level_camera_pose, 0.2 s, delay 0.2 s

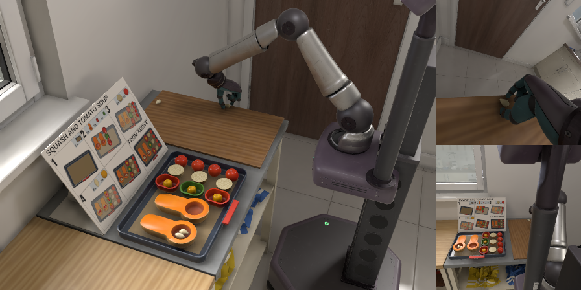R 51 1052 1554, 0 100 0, 82 0 58, 15, tips 15 26 125, 15 68 126, 6 44 74, -10 40 66, -21 40 59. Base. Camera 1080, 1 63 78, 100 -1 0
R513763639500600500582500558015t500500500i500500500m500500500r500500500l500500500 B500500500

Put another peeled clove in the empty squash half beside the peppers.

R513763639500600500582500558001t500511500i500491500l501500499
